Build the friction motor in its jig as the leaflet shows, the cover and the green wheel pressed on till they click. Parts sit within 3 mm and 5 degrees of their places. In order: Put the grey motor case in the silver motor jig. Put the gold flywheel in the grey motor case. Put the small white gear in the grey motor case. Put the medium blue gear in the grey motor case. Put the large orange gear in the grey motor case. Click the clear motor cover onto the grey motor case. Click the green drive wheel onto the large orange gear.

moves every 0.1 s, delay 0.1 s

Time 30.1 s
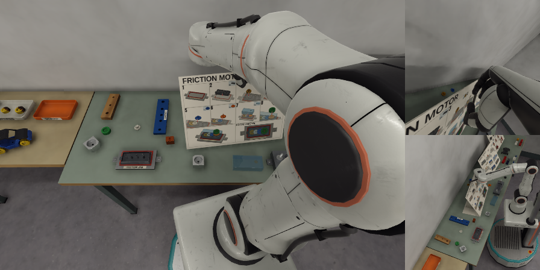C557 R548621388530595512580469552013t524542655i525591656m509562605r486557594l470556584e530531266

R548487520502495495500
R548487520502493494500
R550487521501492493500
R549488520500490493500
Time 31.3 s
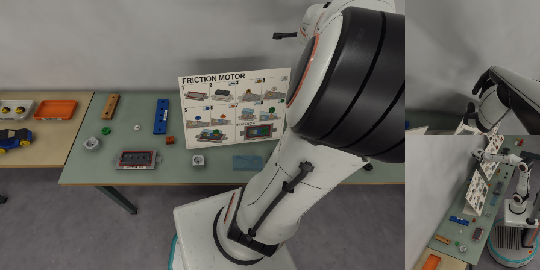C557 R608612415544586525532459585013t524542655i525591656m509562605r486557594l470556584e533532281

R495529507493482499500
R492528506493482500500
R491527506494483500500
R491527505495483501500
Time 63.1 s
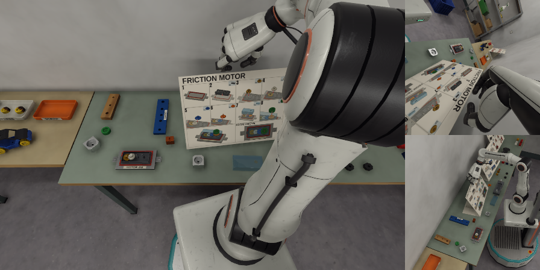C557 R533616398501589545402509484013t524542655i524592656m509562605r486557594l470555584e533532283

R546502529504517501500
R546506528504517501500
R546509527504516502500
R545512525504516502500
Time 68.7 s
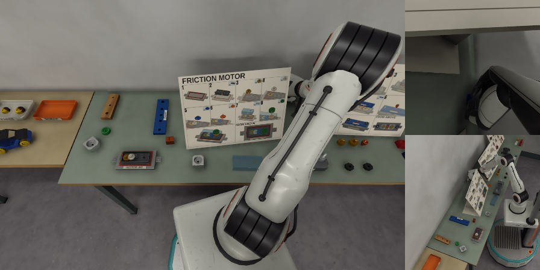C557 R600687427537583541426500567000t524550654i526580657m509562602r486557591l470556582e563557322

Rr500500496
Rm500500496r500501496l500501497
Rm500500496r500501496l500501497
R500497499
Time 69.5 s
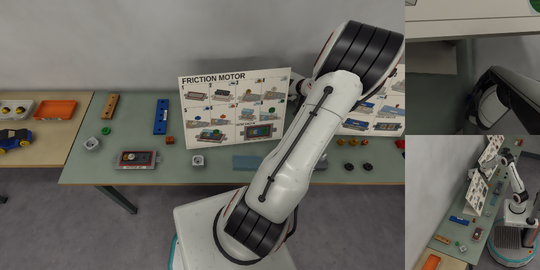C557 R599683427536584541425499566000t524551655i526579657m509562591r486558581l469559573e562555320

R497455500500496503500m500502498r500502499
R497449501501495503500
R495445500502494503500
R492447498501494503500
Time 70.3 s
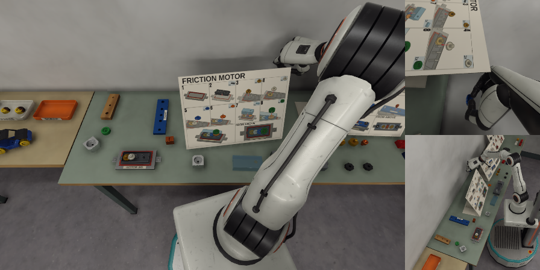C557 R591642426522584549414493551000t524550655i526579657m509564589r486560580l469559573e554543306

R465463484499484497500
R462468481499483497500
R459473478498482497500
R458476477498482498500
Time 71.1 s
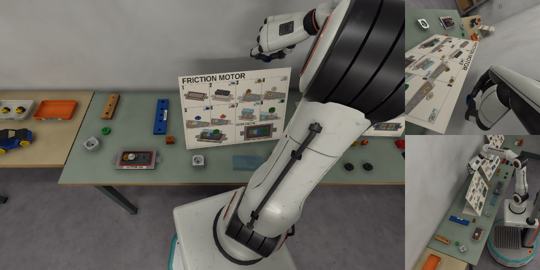C557 R557617410505584554400504504000t524551655i526579657m509564589r486560580l469559573e539534290

R456493472498481499500
R456496471498481500500
R456501471498481501500
R457505472498481501500
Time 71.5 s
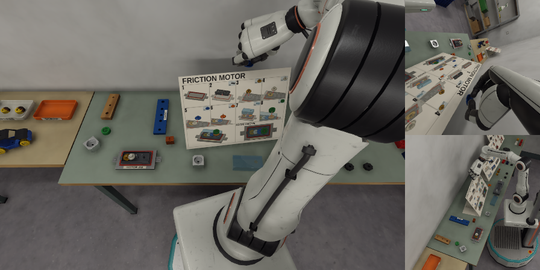C557 R537614397493585553403507477000t524551655i526579657m509564589r486560580l469559573e533532282

R458508473498482501500
R457511473498482501500
R457514474498482502500
R458517475498482503500
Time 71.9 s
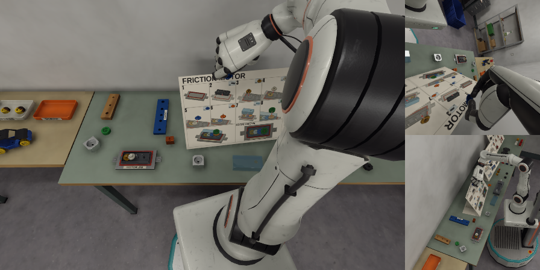C557 R517617385480585548413507452000t524551655i526579657m509564589r486560580l469559573e530532278

R458519476498484503500
R457521475497485503500
R459521476498486503500
R459523477498486504500
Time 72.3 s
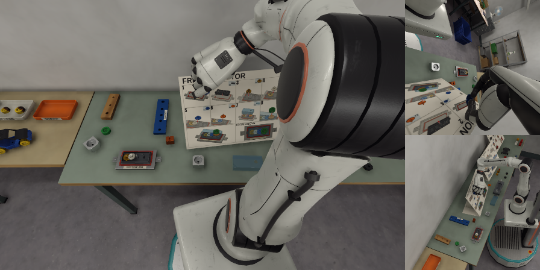C557 R498625374468586540426504432000t524551655i526579657m509564589r486560580l469559573e529531278

R459524477498487504500
R459524478499488503500
R459524478499490503500
R459525478499491504500
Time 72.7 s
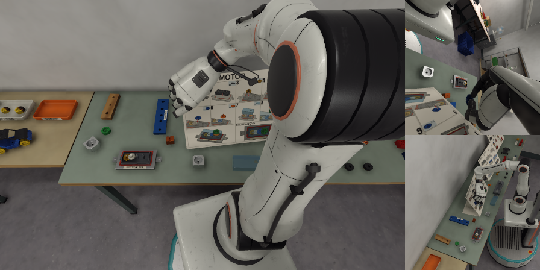C557 R480636364459585531441501420000t524551655i526579657m509564589r486560580l469559573e528532281

R459525479499492504500
R460526478500493503500
R459527478501494503500
R460526479501496503500
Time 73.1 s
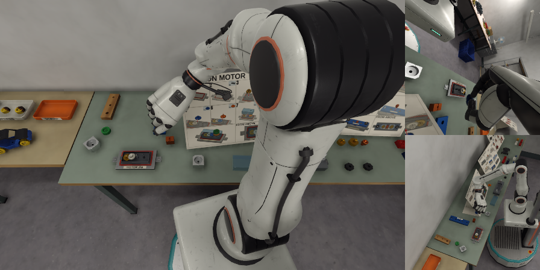C557 R461647355453584525451498413000t524551655i526579657m509564589r486560580l469559573e525533287

R460527480500497502500
R461528480500499502500
R465528482501501502500
R472528485501502501500
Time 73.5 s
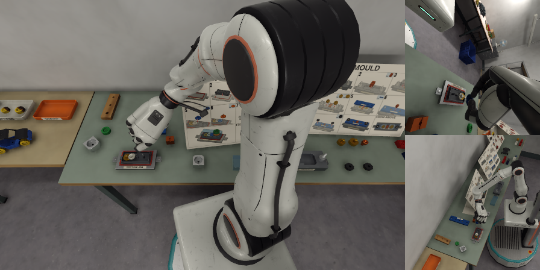C557 R443660346450584524454498411000t524551655i526579657m509564589r486560580l469559573e519535293

R481526489501503500500
R488522493501503500500
R494516496
R498511499500501500500
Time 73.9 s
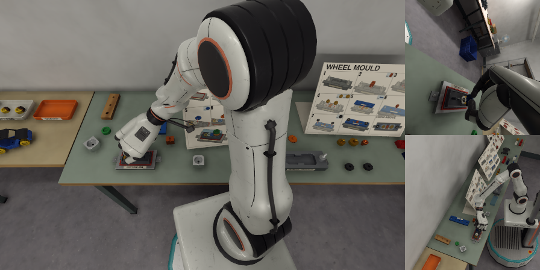C557 R434671341453584527451501413000t524551655i526579657m509564589r486560580l469559573e513537297

R501505499
R501501499
hold
hold
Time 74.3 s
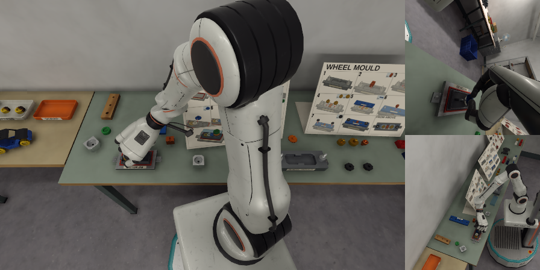C557 R433674341453584527450501413000t524551655i526579657m509564589r486560580l469559573e511538299

hold
R501500500
R502500501
hold
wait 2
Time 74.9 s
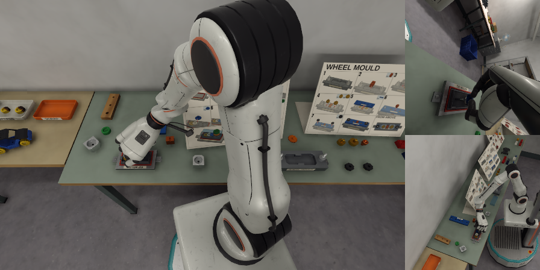C557 R434675341453584527450501413000t524551655i526579657m509564589r486560580l469559573e511538299

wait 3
R500500499
hold
R500501500
R500502500
R500502500
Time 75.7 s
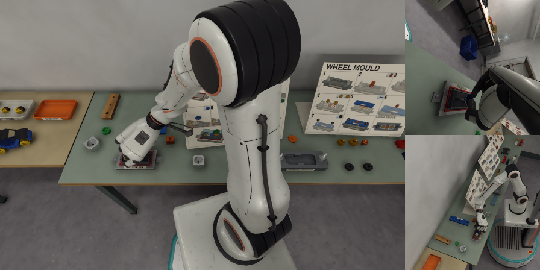C557 R433675341453584527450501413000t524551655i526579657m509564589r486560580l469559573e511538300

R501502499
hold
R501501499
R501502500
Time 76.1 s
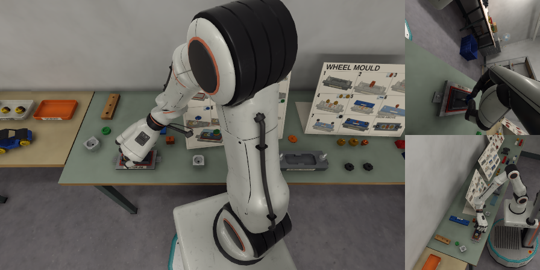C557 R433676341453584528450501413000t524551655i526579657m509564589r486560580l469559573e510538300

R501504500
R501504500
R501504500
R501504500
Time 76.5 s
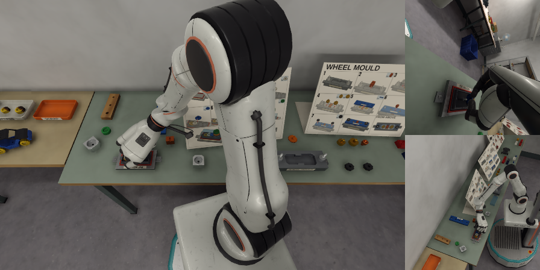C557 R433678341453584527450501413000t524551655i526579657m509564589r486560580l469559573e509539302

R501504499
R501504499
R501503499t500506498i502493496r499501499
R501499500
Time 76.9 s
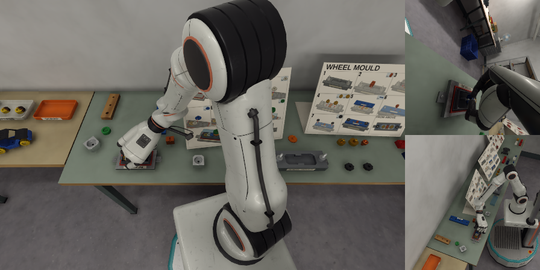C557 R433680341453584528450501413000t524550655i526579657m509564589r486560580l469559573e509540303

hold
hold
hold
hold
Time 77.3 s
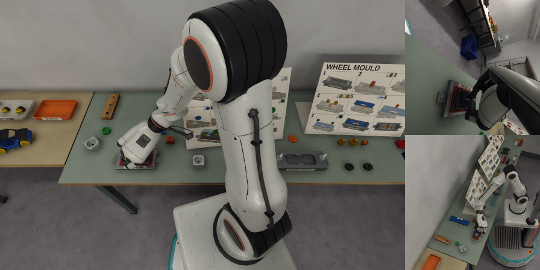C557 R433680341453584527450501413000t524550655i527579657m509564589r485561580l469559573e509540303

hold
Ri500494497
Rt500502499i500498499
Rt500499500i501500500
Ri500501500
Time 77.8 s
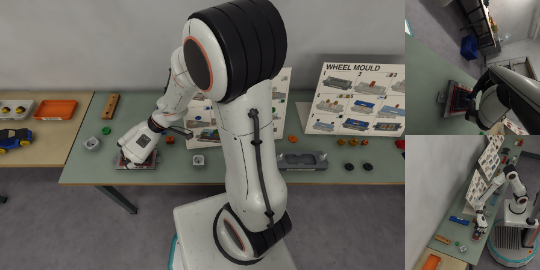C557 R433680341453584527450501413000t524550655i526579657m509564589r485561580l469559573e509540303

Rt500498500i500502500
Rt500497500i500503500
Rt500495500i500506500m500500501r500500501l500500501
Rt500492500i498510500m500499507r501497504l500500504
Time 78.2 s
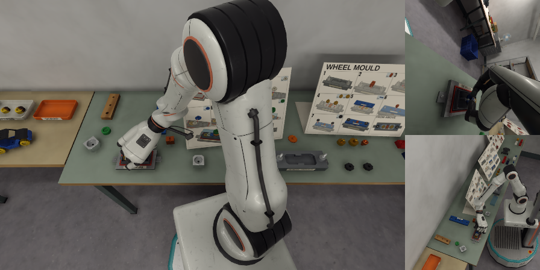C557 R433680341453584527450501413004t524548655i527582657m509564589r485561580l469559573e509540303

Rt500495500m500499508r500497508l501497507
Rm500500508r500499506l501498504
Rm500500508r500499503l501498506
Rm500499507r500500503l501498504
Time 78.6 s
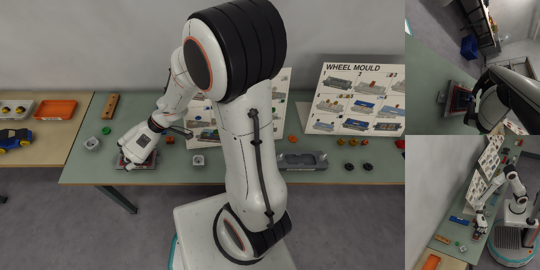C557 R433680341453584527450501413014t524542655i525591657m509563597r486558587l469557579e509540303

Rm500498505l501498504
Rm499499502r500500503l500500502
R501499499i500500499m499500501r500500503l500500502
R501495499501501499500m500500501r500500503
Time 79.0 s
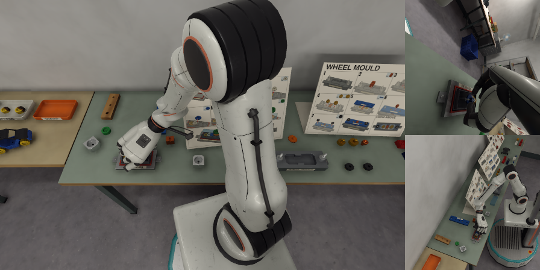C557 R433680341453584527450501413013t524542655i525591657m509562604r486557591l469555584e509540303

R500490498503503499500
R500487498504506498500
R500488499504508496500r500500501
R500489500503512496500
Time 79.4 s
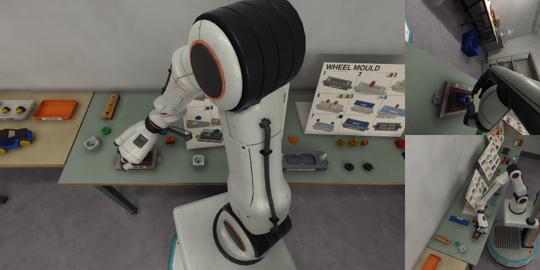C557 R433676341457584534445506417013t524542655i525591656m509562605r486557593l469555585e511537297

R500489501501515497500
R500490502501516498500
R499491503501516498500
R499491502500517498500
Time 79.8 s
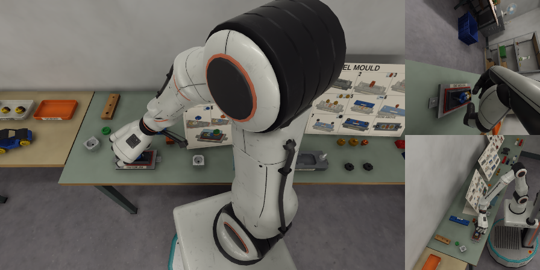C557 R433671343473585545426511434013t524542655i525591656m509562605r486557594l469555585e516533286

R500491503500517499500
R501491503500517500500
R501491503499517501500
R502492504499516501500
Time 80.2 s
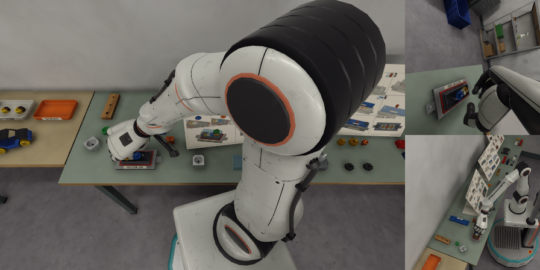C557 R434668345485586549412511453013t524542655i525591656m509562605r486557594l469555585e519532281

R503493504499516500500
R503493504499517501500
R504494503499517501500
R506494504499516501500
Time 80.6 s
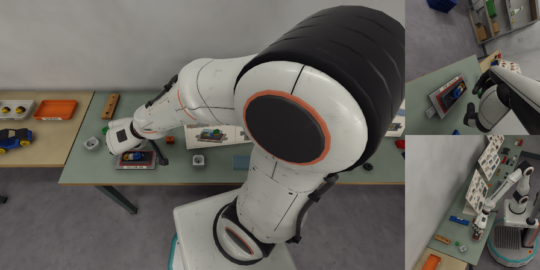C557 R436666346497587550403510477013t524542655i525591656m509562605r486557594l469555585e522532277

R506494504499516501500
R506494504498517501500
R507494504498517501500
R508494504499517501500
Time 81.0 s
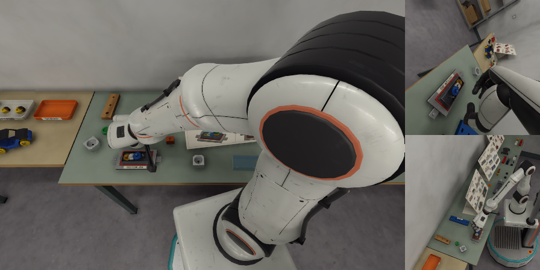C557 R439664348509588546400507506013t524542655i525591656m509562605r486557594l469555585e525531274

R509495503499517501500
R510495503499517502500
R511495504499518502500
R512495504499518502500
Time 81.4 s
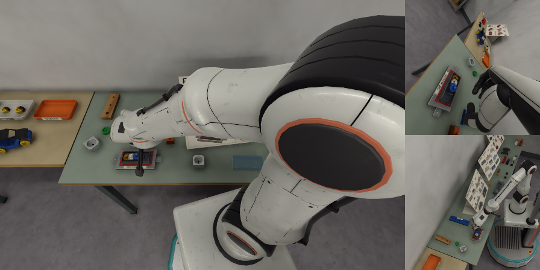C557 R443662349517590541404505529013t524542655i525591656m509562605r486557594l469555585e526531272

R512496503499518502500
R513496503499518502500
R514496503499518501500
R515496503499518501500
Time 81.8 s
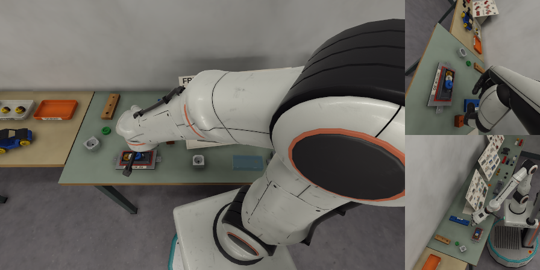C557 R450660350525592531418503558013t524542655i525591656m509562605r486557594l469555585e528531271

R515496502499518502500
R516496502500518502500
R517497502500518501500
R518497502500518501500
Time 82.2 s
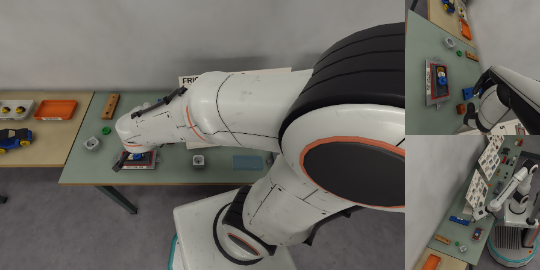C557 R456659351529593524435501576013t524542655i525591656m509562605r486557594l469555585e529531270

R519496502500518501500
R519496502501518501500
R519496502501518501500
R520497502501518501500
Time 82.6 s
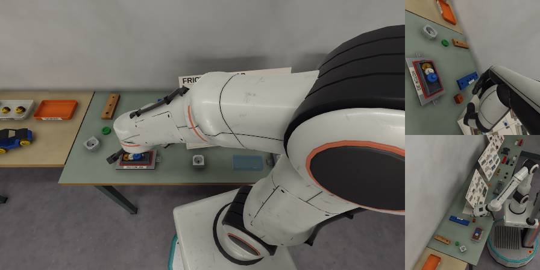C557 R464658351532594515458499591013t524542655i525591656m509562605r486557594l469555585e530531270

R521497502501518501500
R522497502502518501500
R523496502502518501500
R524497501502518500500
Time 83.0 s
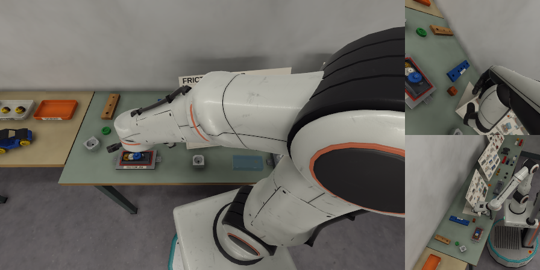C557 R474657351532594509485496599013t524542655i525591656m509562605r486557594l469555585e531531269

R525497502502518500500
R526497502503518499500
R527497502503518499500
R527498502503518499500
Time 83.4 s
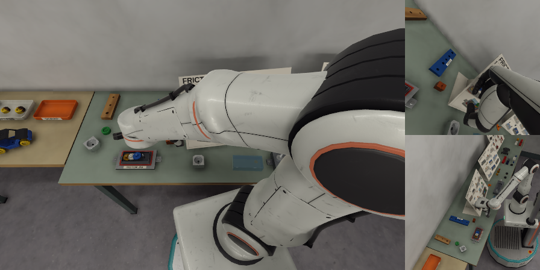C557 R486655351532595503517492598013t524542655i525591656m509562605r486557594l469555585e531531269

R529498503503518498500
R531498503504518498500
R532499504504518498500
R534499504504518497500
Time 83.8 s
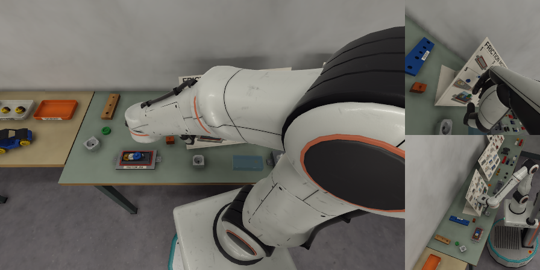C557 R498654352533595499540487591013t524542655i525591656m509562605r486557594l469555585e530531269

R536499505504517496500
R539500505504517495500
R542501506504518495500
R547501507504518494500
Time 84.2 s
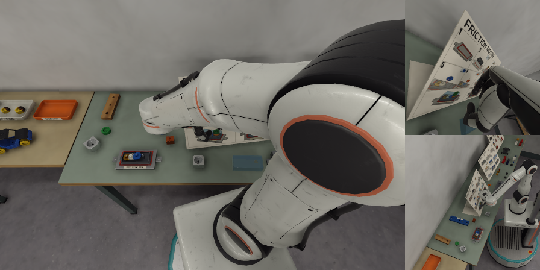C557 R514654354536593495563480576013t524542655i525591656m509562605r486557594l469555585e528531271

R550501508503516494500
R553502508503515494500
R554503508503513494500
R554504509502510494500
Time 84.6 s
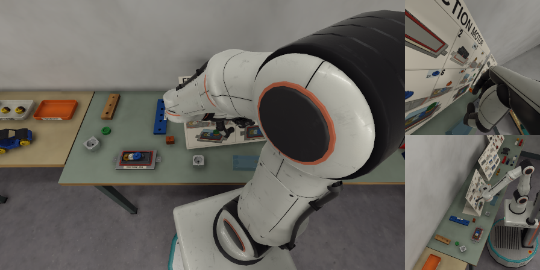C557 R536655356539591489578473557013t524542655i525591656m509562605r486557594l469555585e525531276

R553504509500507494500
R554505509500505495500
R553505509500503497500
R554507508498500498500
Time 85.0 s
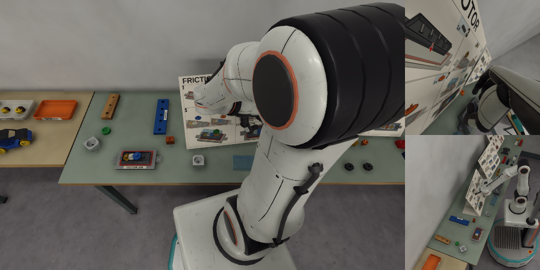C557 R563657360542589483583470548013t524542655i525591656m509562605r486557594l469555585e526532282

R552509508497497499500
R551514508497493501500
R550518507496490503500
R543523505495488506500
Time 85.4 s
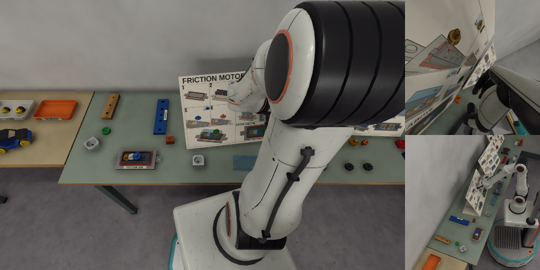C557 R583662364540589481580476555013t524542655i525591656m509562605r486557594l469555585e529532286

R533526504495487509500
R525525502497487509500
R517521500498488508500
R509512499499492505500
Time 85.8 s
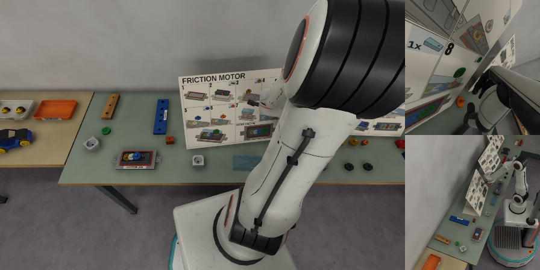C557 R596674365531593480572491569013t524542655i525591656m509562605r486557594l469555585e534534290

R503504500
R499500500501499500500
hold
hold
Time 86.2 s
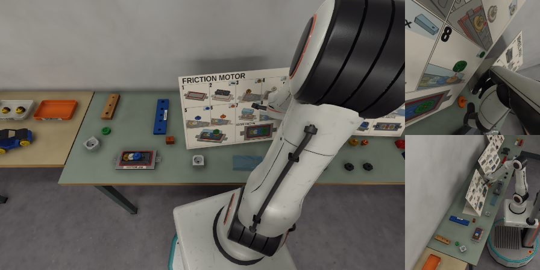C557 R597676365529594481568494573013t524542655i525591656m509562605r486557594l469555585e537534291

R503504500500498502500
R507510500499496505500
R507511500499496506500
R504508499500497504500
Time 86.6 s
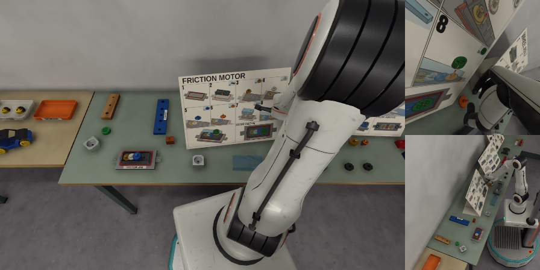C557 R599680365524595481565499576013t524542655i525591656m509562605r486557594l469555585e539535293

R501505499500498502500
R500501500
hold
hold
hold
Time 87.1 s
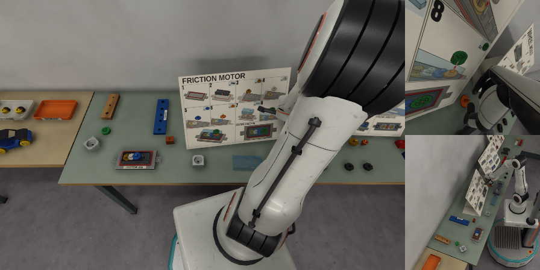C557 R599681365523596481564500577013t524542655i525591656m509562605r486557594l469555585e540535294

hold
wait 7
R500507499t500505499i500495500
R500514499500501500500
R500514499t501501500i500499500
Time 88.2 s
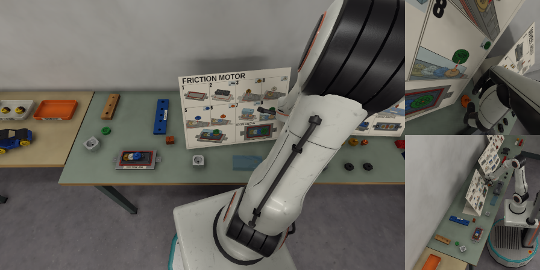C557 R600683365523596481564500577009t524544655i525589656m509562605r486557594l469555585e541535295

R500510500t501502499i501498499m500500498r500500498l501501498
Rt500501500i500499500m500501500r499500500l501500500
Rt500500499i500498500r500500499l501500500
Rt500500501m500500501r500500501l500500501
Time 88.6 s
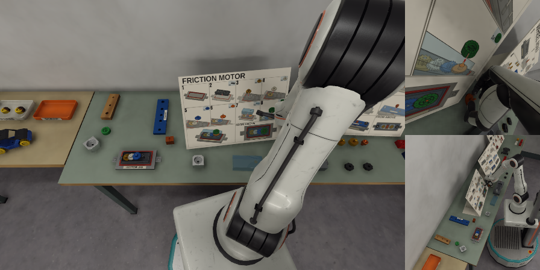C557 R600687365523595481565500576007t524546654i525587656m509562604r486557593l470555584e543537299

Rt500501500i500498499
Rt500502501i500498501
Rt500505500i501496500
Ri501495500
Rt500504500i501495500
Rt500503500i500495500
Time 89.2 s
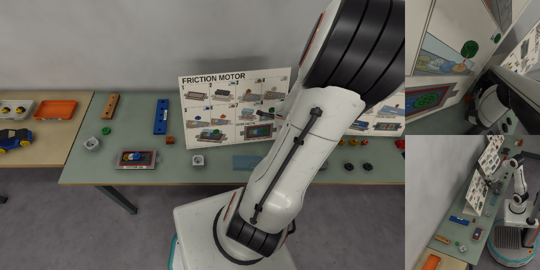C557 R600687365523596481565500576000t525550654i526583656m509562605r486557594l470555585e543537299

Rt500503500i500495500
Rt500499500i500498500
Rt500501499i500498499r500500499l501500499
Rt501504497i501496497m500500496r500500496l501501497
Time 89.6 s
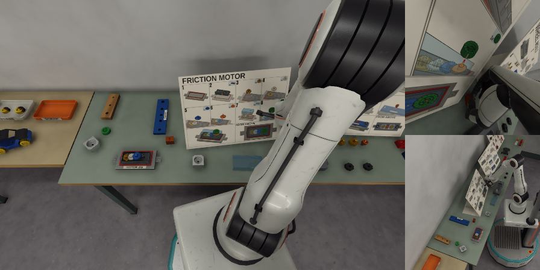C557 R600687365523596481565500576000t524552655i526579657m509562605r486557594l470555585e542537299

Rt501506497i501495497l501501496
Rm500500495r500500496l501501496
Rm500500495r500500496l501501496
Rt500504499i500497499r500501496
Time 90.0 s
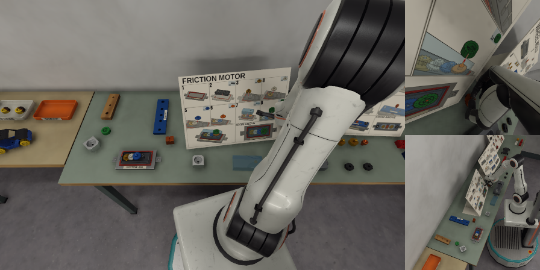C557 R600687365523596481565500576000t524552654i526578656m509562600r486557589l470557581e543537299

Rt500503499i500498499m500500496r500501496l500500497
Rm500501496l500501497
R499499500r499502498
R498492499501501499500m500500499
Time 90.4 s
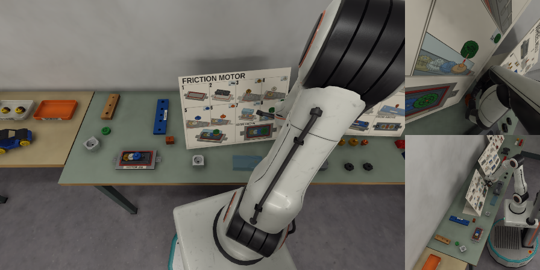C557 R600687365523596481565500576000t524552655i526578657m509562595r486558584l470558576e542537299

R496484498502504498500
R492478497502508497500i501497499l500499500
R487474496502512497500
R480469494502515498500t501504498r500500499l501500500
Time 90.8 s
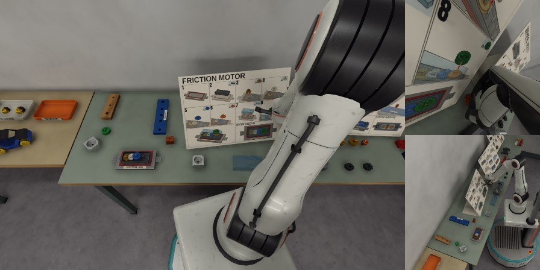C557 R598681365524595482569496572000t524552655i526578657m509562594r486559584l469558575e539535294

R473466492502517498500t501505498i500496498m500501498r500501498l501501499
R463471490501515500500m500501497r500501497l500501498
R453477489500512502500t501506497i501495497m500501497r500501497l500501498
R449486489498508503500t501507497i501494497
